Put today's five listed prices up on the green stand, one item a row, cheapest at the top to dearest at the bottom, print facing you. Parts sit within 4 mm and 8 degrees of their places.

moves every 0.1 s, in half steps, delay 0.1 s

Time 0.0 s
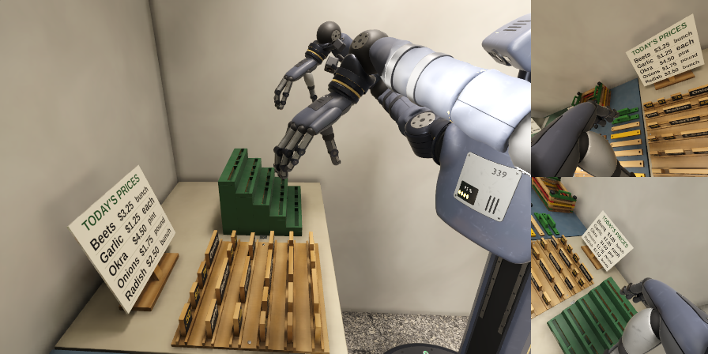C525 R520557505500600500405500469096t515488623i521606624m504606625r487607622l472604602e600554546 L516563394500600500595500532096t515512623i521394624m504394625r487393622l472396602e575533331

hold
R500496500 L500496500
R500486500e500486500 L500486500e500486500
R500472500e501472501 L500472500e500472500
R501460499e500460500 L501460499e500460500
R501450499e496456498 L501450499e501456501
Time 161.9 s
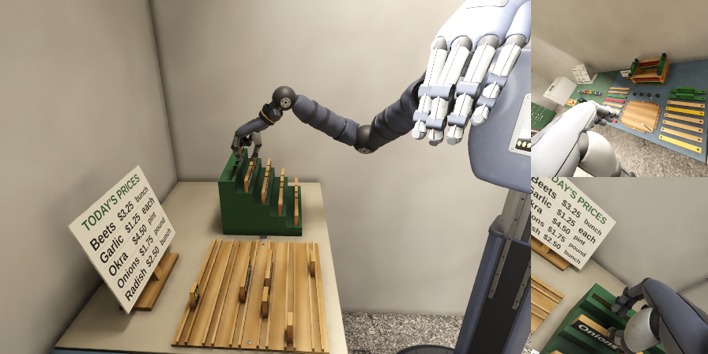C525 R479598494491600502401491509023t515528625i524565626m507566626r490540566l478540559e577589506 L548528340500600500572500570096t515512623i521394624m504394625r487393622l472396602e628498309

R515524397499498496500e486508488
R516528399499498496500e483506488
R515532400499498496500
R516536401497498494500
R515538403
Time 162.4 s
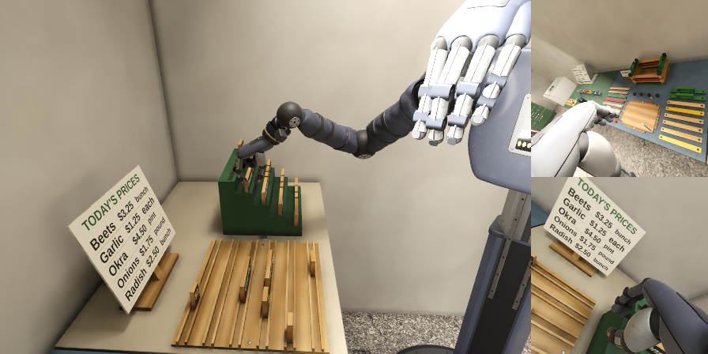C525 R483606466495600502400495509023t515528625i524565626m507566626r490540566l479539560e573592502 L548528340500600500572500570096t515512623i521394624m504394625r487393622l472396602e628499309

R513540404497500497500
R513544404499500496500
R516546404
R516546404499498499500
R515546406499498499500
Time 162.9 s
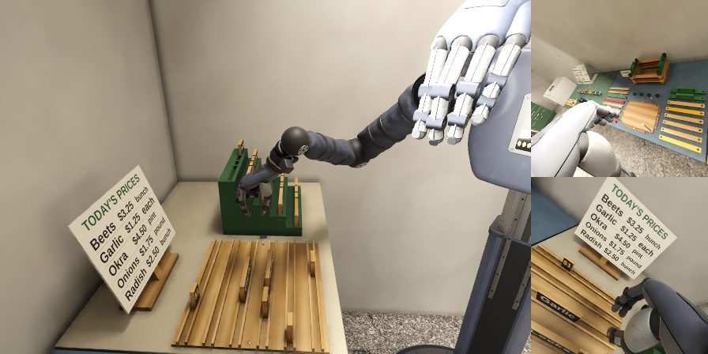C525 R487617440498600501400498508023t515528625i524565626m507566626r490540566l479539560e565596493 L548528340500600500572500570096t515512623i521394624m504394625r487393622l472396602e628499309

R515548406
R515548406499500499500e480528439
R515546406e484526435
R516548407499500499500
R515548411
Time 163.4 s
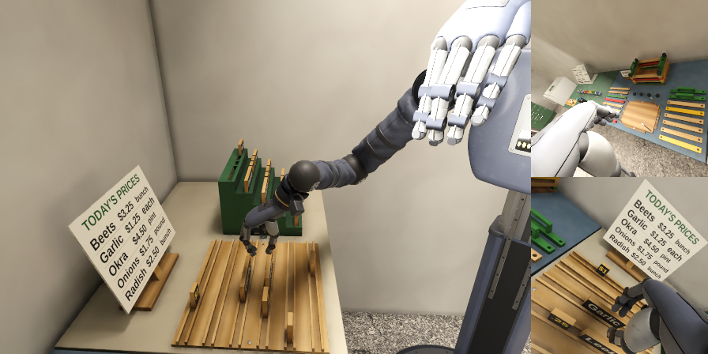C525 R490630414500600500400500508023t515528625i524565626m507566626r490540566l479539560e560604477 L548528340500600500572500570096t515512623i521394624m504394625r487393622l472396602e628499310

R511548431
R508544456
R505528482
R502510496
hold
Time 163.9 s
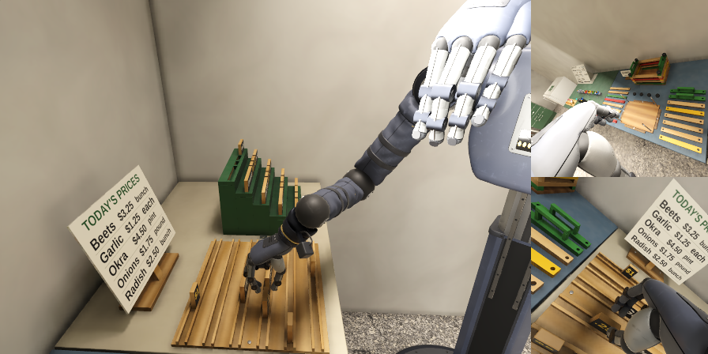C525 R493642398500600500400500508023t515528625i524565626m507566626r490540566l479539560e561609464 L548528340500600500572500570096t515512623i521394624m504394625r487393622l472396602e628499309

hold
R500522500
R497544500t500505500i500494500m500494500
R499544501t500506500i500493500
R501530501i500493499m500493499
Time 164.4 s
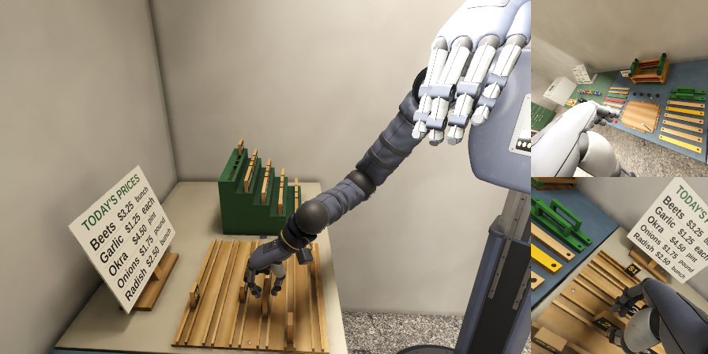C525 R492646399500600500400500508021t515529625i524565626m507565626r490540566l479539560e562610464 L548528340500600500572500570096t515512623i521394624m504394625r487393622l472396602e628499309

R503516500t500505500i500492499m500493499
Rt500505500i500493500m500494500
Rt500502499i500499499m500499499
R500500500t501508497i499498498m499499498r500500499l500500499
Rt501514495i498496497m499496497r500500497l500500497
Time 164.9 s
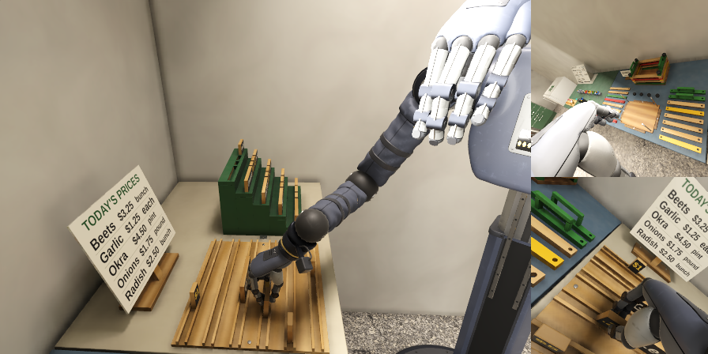C525 R492650399500600500400500508009t515533625i525557627m507557626r490540566l479539560e563610464 L548528340500600500572500570096t515512623i521394624m504394625r487393622l472396602e628499309

Rt502516494i498494497m499494497l501500497
R500494500t501514495i498493497r500500497
R500470500m500493497r500500497l501501497
R500440500i499492498r500500497
R500414503t502513496r500500497e472484502
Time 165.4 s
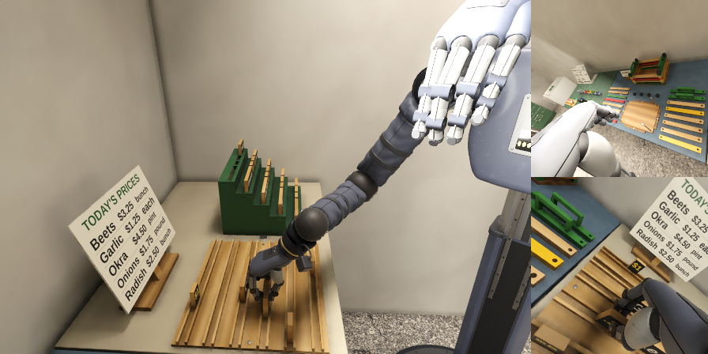C525 R492648399500600500400500508008t515536624i523558625m506558625r490540562l479539556e563610464 L548528340500600500572500570096t515512623i521394624m504394625r487393622l472396602e628499309

R498400510r500500497l500500498e466480505
R494404534e470476521
R490418559r500501497l500500498
R488434580
R487446593
